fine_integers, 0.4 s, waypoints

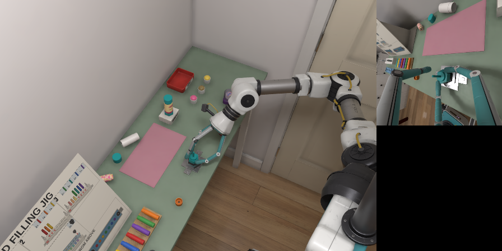R 550 -90 46, 26 67 -70, -25 -65 -71, 39, tips 0 -31 200, 21 9 199, -21 9 199. Base. Camera 164 471 1161, 35 -48 -81, -81 -59 0
55030,-9015,4558,-23129,4321,-1795,3865,0,-3124,19970,2122,925,19894,-2091,904,19873,0,0,0

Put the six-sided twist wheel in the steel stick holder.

55114,-9056,3952,-22979,4419,-1818,2382,0,-3120,19974,884,718,19569,-890,792,19573,-9,3,-3
